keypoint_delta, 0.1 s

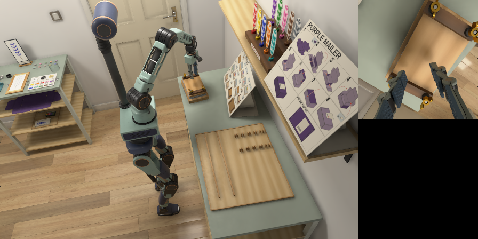R -49 1266 1591, 1 100 1, -53 1 -85, 50. Base. Camera 1399, -9 73 67, 99 12 0

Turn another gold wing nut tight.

R493500460467501513526500484 B500500500
